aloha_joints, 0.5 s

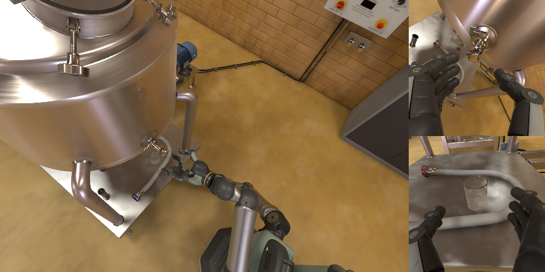R joints 37 31 -39 91 3 -43 134, 806 -208 120, 96 4 -27, 4 -100 1, 102, tips 0 -61 145, 23 59 147, 0 59 147, -23 60 147. L joints 158 -12 -109 38 -76 19 -85, 621 -56 721, 91 -6 -41, 24 -73 64, 56, tips 0 37 145, 23 -35 147, 0 -36 147, -23 -36 147. Torso joints 83. Camera 427 227 1527, 20 -47 -86, -80 -58 14
[2.754, -0.209, -1.911, 0.661, -1.327, 0.335, -1.482, 0.44, 0.000, 0.037, 0.145, 0.023, -0.035, 0.147, 0.000, -0.036, 0.147, -0.023, -0.036, 0.147, 0.643, 0.533, -0.677, 1.594, 0.061, -0.749, 2.334, 0.81, 0.000, -0.061, 0.145, 0.023, 0.059, 0.147, 0.000, 0.059, 0.147, -0.023, 0.060, 0.147, 0.083]

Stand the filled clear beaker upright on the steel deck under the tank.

done
